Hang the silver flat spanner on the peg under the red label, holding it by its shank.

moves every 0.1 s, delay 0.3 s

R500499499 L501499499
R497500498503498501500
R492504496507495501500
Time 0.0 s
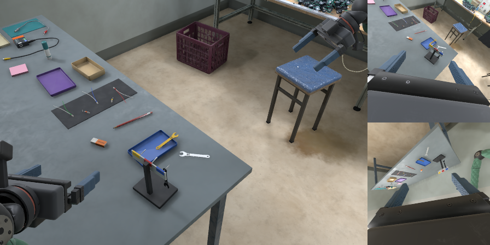C544 R595628456427565479524496403110e723671422 L449620342516553583599496484110e479704261

R480511493514490502500
R468519490522484504500
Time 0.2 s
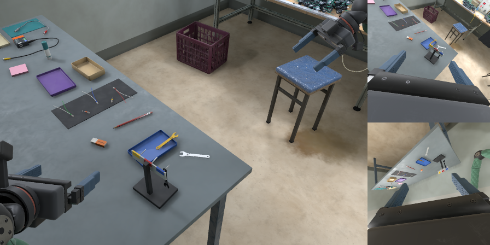C544 R595629456427565479525496403110e723671422 L449620342516553583599496484110e479704261

R459526487528480505500
R458528487529479504492
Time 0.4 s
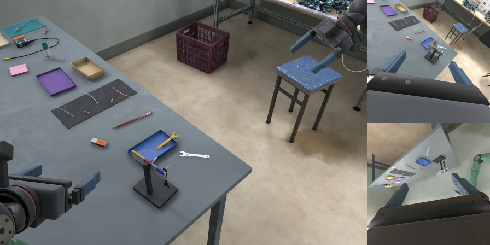C544 R593630455427565479529503404110e722672422 L449620342516553583599496484110e479704261

R458530486529478503500
R459530486528478503489
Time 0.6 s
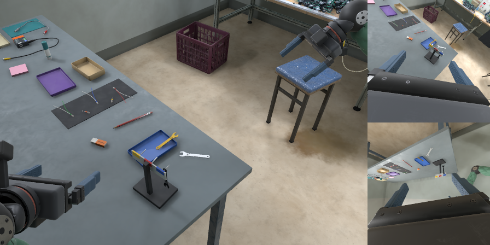C544 R585635453427566482542521412110e717674422 L449620342516553583599496484110e479704261

R460531486528478503500
R459533486528478503488
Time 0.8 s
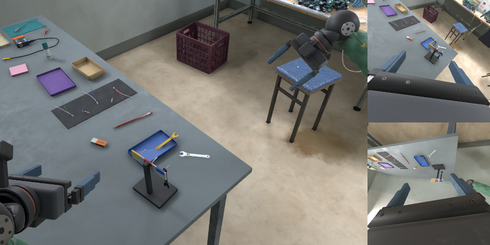C544 R575642450428568485554540426102e712677422 L449620342516553583599496484110e479704261

R460533487527478502500
R460534488528477501486
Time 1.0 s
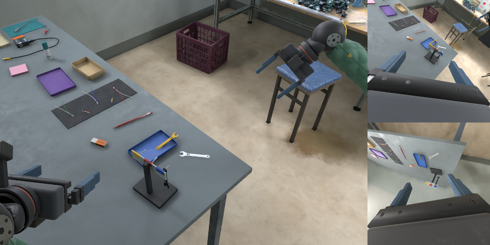C544 R567649447429569487564555446091e707680422 L449620342516553583599496484110e479704261

R462532488528478501500
R463533488527477501487
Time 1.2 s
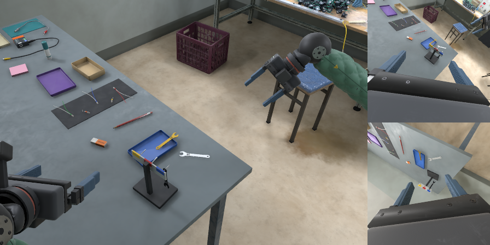C544 R558656444430570490570565470079e702682422 L449620342516553583599496484110e479704261

R465534488527476500500
R466534489527476500489
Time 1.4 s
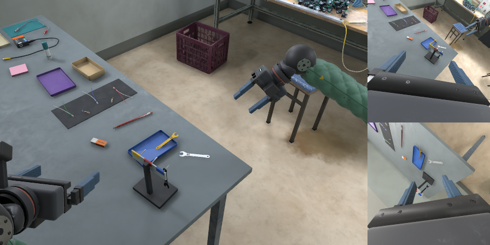C544 R549664442431572492572569496065e696684421 L448620342516553583599496484110e479704261

R468533491527477499500
R469533491527476499492
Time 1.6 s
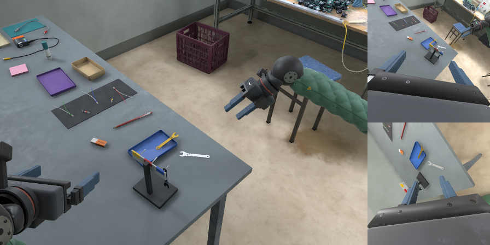C544 R540672439432573495570568523052e691686421 L448620341516553583599496484110e479704261

R473531493527476498500e477506496
R475532493527476498496
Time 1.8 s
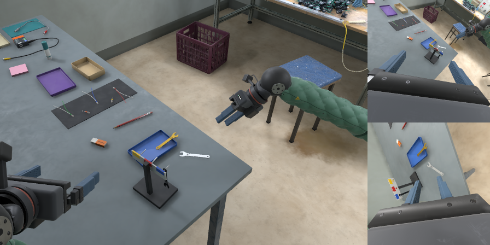C544 R533679437433574497564560548041e686687420 L448620341516553583599496484110e479704261

R478530494526476497500
R480528496526475496500
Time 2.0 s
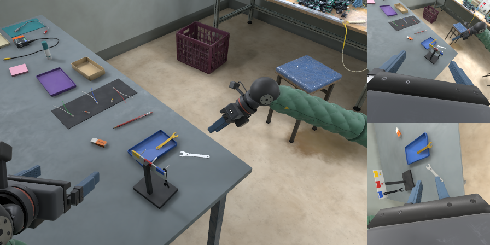C544 R526687435434575500554548570033e682687420 L448620341516553583599496484110e479704261

R485523497522479497500
R489520498517484498500
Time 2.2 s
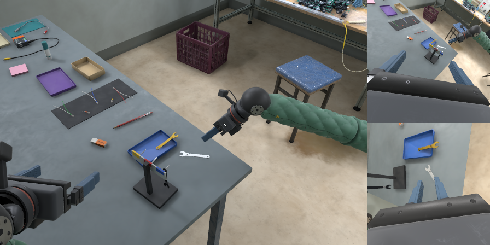C544 R521694434435576503540531586029e678688419 L448620341516553583599496484110e479704261

R492516499510490498500e490496500
R495511499504496499500e492496500
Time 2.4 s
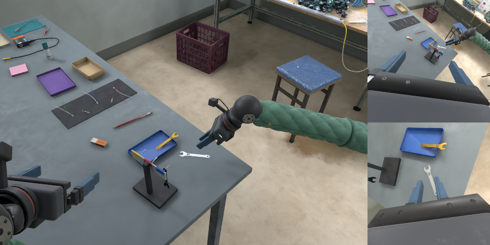C544 R516700433436577506524513596029e675687419 L448620341516553583599496484110e479704261

R498506500e494500499
hold
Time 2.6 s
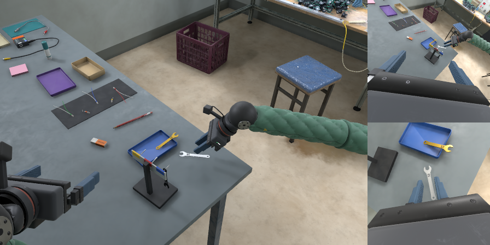C544 R514705433436577507514502599029e673687419 L448620341516553583599496484110e479704261

hold
hold
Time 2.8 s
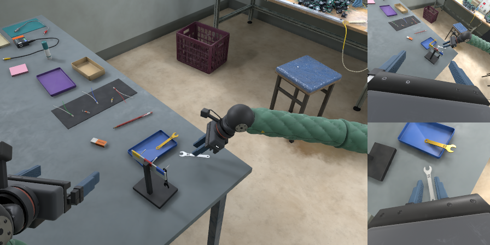C544 R513707433437577508512500599029e672685420 L448620341516553583599496484110e479703261

hold
hold
hold
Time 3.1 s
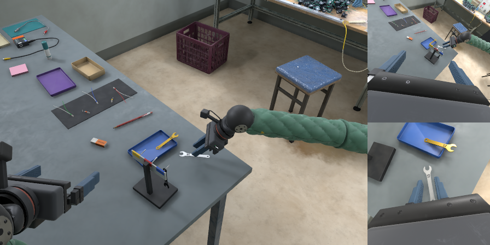C544 R513707433437577508512500599029e672686420 L448620341516553583599496484110e479704261

R502497499
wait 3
R501500500
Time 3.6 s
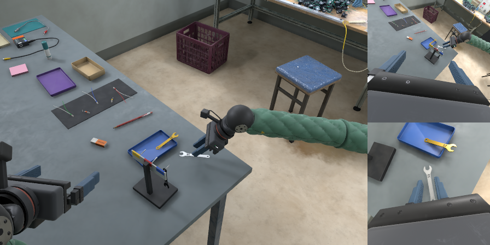C544 R513707433437577508512500599029e672685420 L448620341516553583599496484110e479704261

R500502500
R500503499500500500497
R499503499
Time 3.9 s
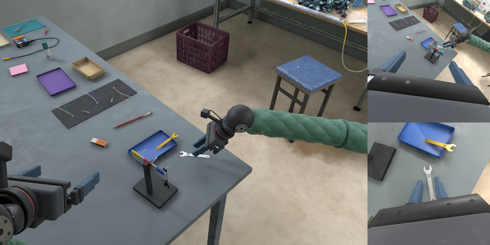C544 R513707433437577508512500599029e672685420 L448620341516553583599496484110e479704261

R499503499500501501500
R500503500
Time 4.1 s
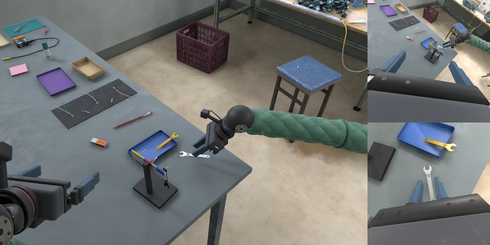C544 R513708433437577508512500599029e672686420 L448620341516553583599496484110e479704261

R501504500500500500497
R501504500
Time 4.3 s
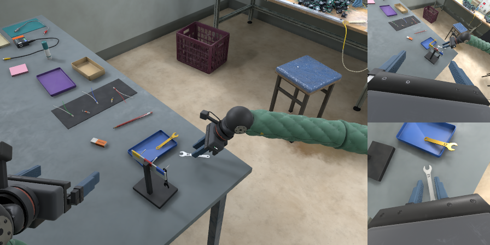C544 R512709433437577508512500599026e672686419 L448620341516553583599496484110e479704261

R500503499
R501503500
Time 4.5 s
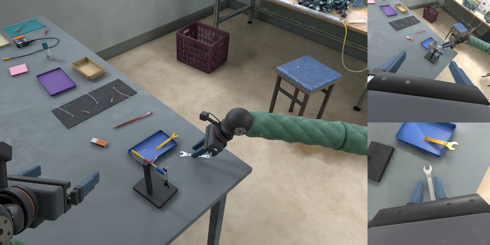C544 R512710432436577508513500599026e672687419 L448620341516553583599496484110e479704261

R501502500
R502502500
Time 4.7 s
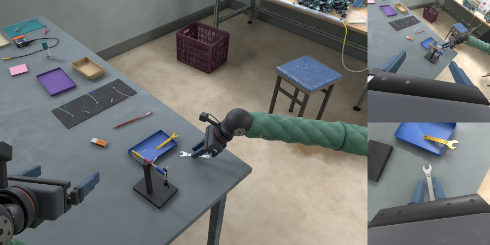C544 R512711433437577508513500599023e672687419 L448620341516553583599496484110e479704261

R501502499
R501498500
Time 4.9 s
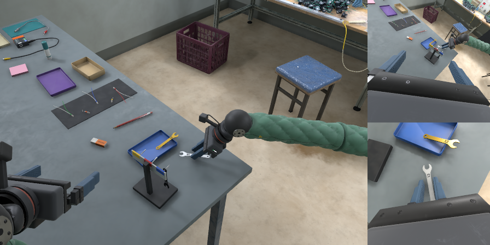C544 R512712432437577508513500599023e672688419 L448620341516553583599496484110e479704261

hold
hold
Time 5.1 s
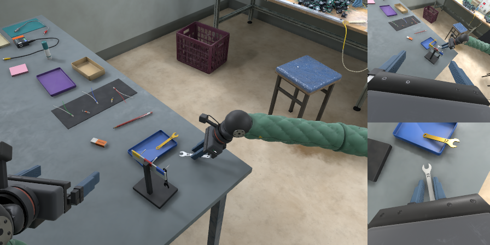C544 R512712433437577508513500599023e672688419 L449620341516553583599496484110e479704261

R502499499
hold
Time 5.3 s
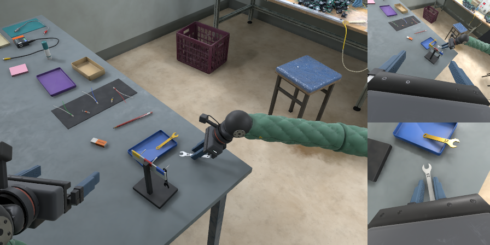C544 R512712433437577508513500599023e672688419 L449620341516553583599496484110e479704261

hold
R501500499
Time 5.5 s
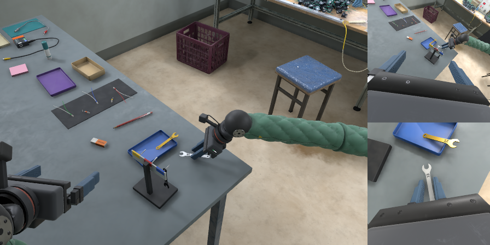C544 R512712433437577508513500599023e672688419 L448620342516553583599496484110e479704261

R501501499500501500483
hold
hold
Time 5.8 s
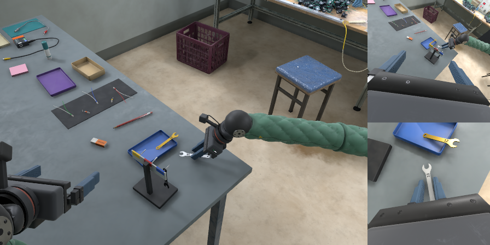C544 R512712433437577508513500599023e672688419 L448620341516553583599496484110e479704261

R501501500
R501500500
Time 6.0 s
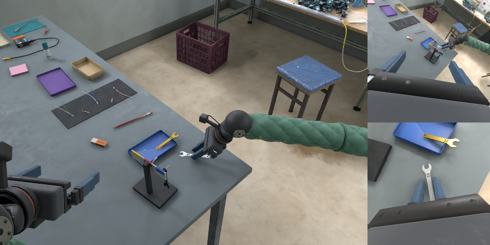C544 R512712433437577509513500599023e672688419 L449620341516553583599496484110e479704261

R501496500
R501490500
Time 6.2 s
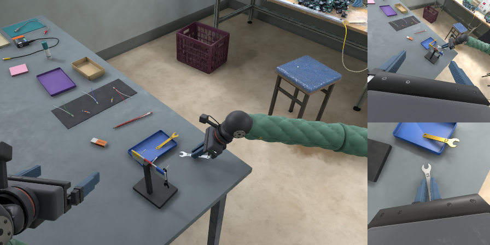C544 R512712432437577509514500599010e672688419 L448620341516553583599496484110e479704261

R501479500
R501473499
R501474499
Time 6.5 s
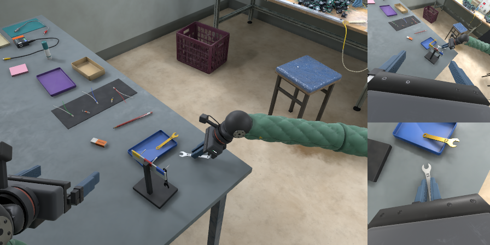C544 R512712432437577509514500599010e672688419 L448620342516553583599496484110e479704261

R501482500
R501489500
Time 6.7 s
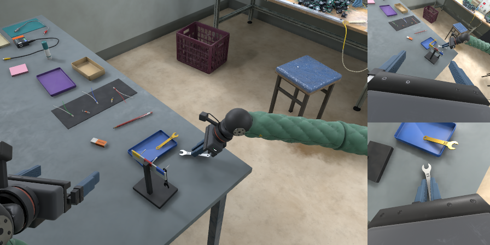C544 R512709433437577508514500599010e671686419 L448620342516553583599495484110e479704261

hold
hold
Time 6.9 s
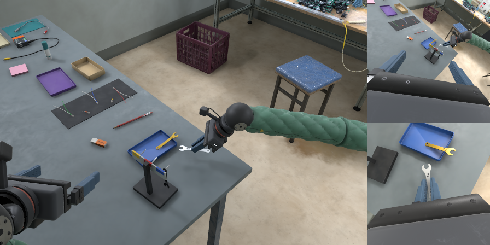C544 R512703432437577509514500599010e671683420 L449620341516553583599496484110e479704261

hold
R501497499496502501500
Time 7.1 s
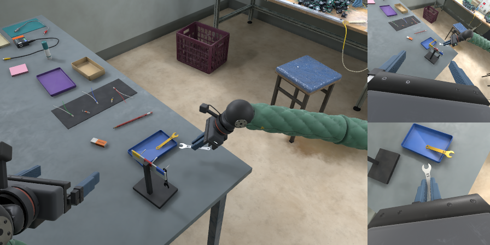C544 R512701433437577509513500599010e671682421 L448620341516553583599496484110e479704261

R500494498491506501500
R497491495483511500500
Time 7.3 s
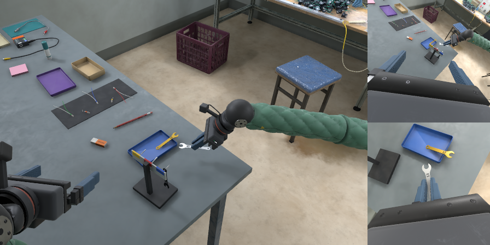C544 R512701432437577508513500599010e671682421 L448620342516553583599496484110e479704261

R495489492477516500500
R494488490474519499500
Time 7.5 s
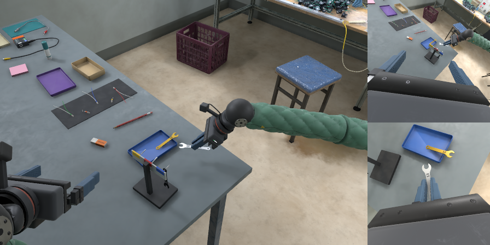C544 R512701432437577507516504599010e671682421 L448620341516553583599496484110e479704261

R493489490473519498500
R492490490473518497500
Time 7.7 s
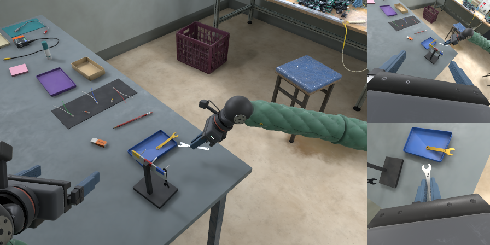C544 R510699431437578502525519595010e669683420 L448620341516553583599496484110e479704261

R491491489473519496500e476509491
R490491487473519495500e475509490
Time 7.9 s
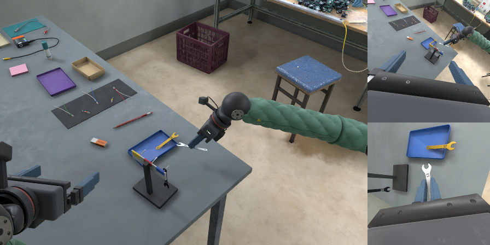C544 R509697429438578496539536585010e666684419 L448620341516553583599496484110e479704261

R490492487473519494500e475508490
R490492488474519493500
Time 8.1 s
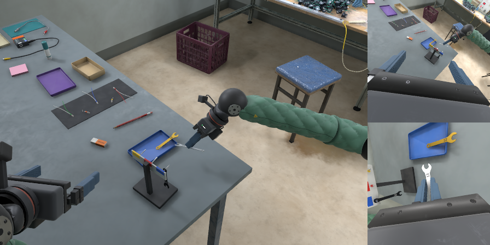C544 R507695427439578488551550570010e663685418 L448620341516553583599496484110e479704261

R489494487475519492500
R489494487475518491500
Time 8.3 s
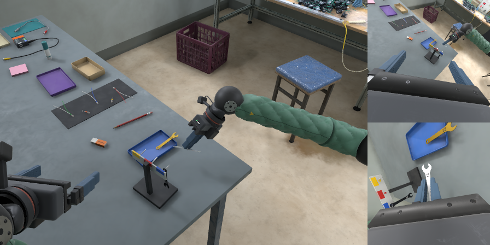C544 R504693424440578481562560550010e658687416 L448620342516553583599496484110e479703261

R489494485474518489500
R489495487475519488500
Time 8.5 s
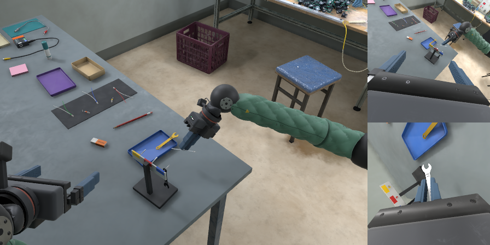C544 R502692422442577474571564529010e654687415 L448620341516553583599496484110e479703261

R489495486476518487500
R490496486476518486500
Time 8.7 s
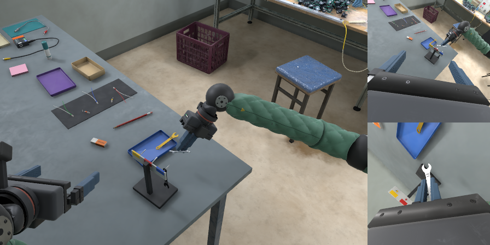C544 R499692419444576467579561506010e650688413 L448620341516553583599496484110e479703261

R490497486476517486500
R490497487476517485500
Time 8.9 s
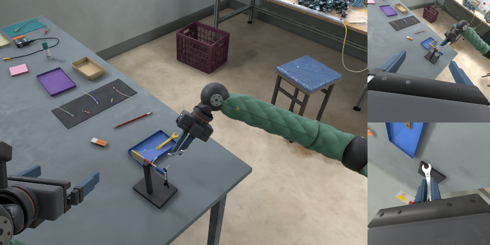C544 R497691416446575461584552484010e646688412 L448620341516553583599496484110e479703261

R491497487478516484500e474502487
R492497488482513486500e476501488
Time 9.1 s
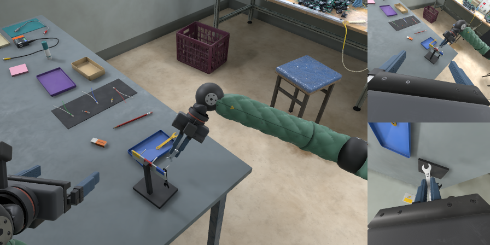C544 R494690413448573455585538465010e642687410 L448620341516553583599496484110e479703261

R493499488487509490500
R494499490493505494500
